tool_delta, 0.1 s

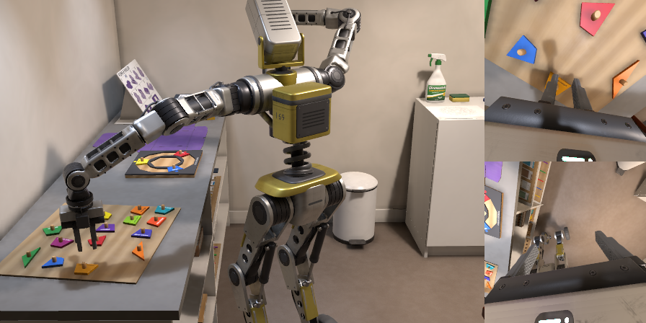R 129 439 2254, 0 100 0, 83 0 56, 110. L -448 730 1338, -1 100 6, 96 -1 28, 28. Base. Camera 794, -1 35 94, 100 3 0

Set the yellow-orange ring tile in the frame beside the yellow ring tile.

R500500500 L473491507500499500500 B500500500
